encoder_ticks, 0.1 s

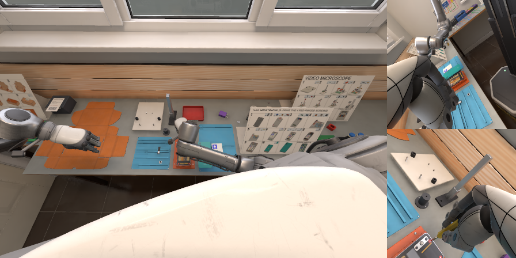R joints 9 17 -51 107 -14 -75 54, 504 -71 119, 3 -2 -100, 100 7 3, 4, tips 17 38 134, 26 58 135, 8 59 135, -11 38 70. L joints 53 78 -88 96 -38 57 67, 451 300 273, -6 -16 -98, 31 94 -17, 0, tips 23 -48 87, 19 -52 135, 6 -47 80, -11 -44 71. Torso joints 911. Base. Head -18 60. Camera 118 -18 829, 47 -16 -87, -31 -95 0
2149,2241,1469,3262,1887,1190,2658,4,17,38,134,26,58,135,8,59,135,-11,38,70,2650,2940,1050,3137,1619,2698,2809,0,23,-48,87,19,-52,135,6,-47,80,-11,-44,71,911,0,0,2048,1843,2730

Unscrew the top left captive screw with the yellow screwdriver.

2149,2239,1469,3260,1886,1190,2659,0,20,55,128,24,50,132,6,48,130,-11,38,70,2650,2940,1050,3137,1619,2698,2809,0,23,-48,87,18,-52,135,6,-47,80,-11,-44,71,911,0,0,2048,1844,2730
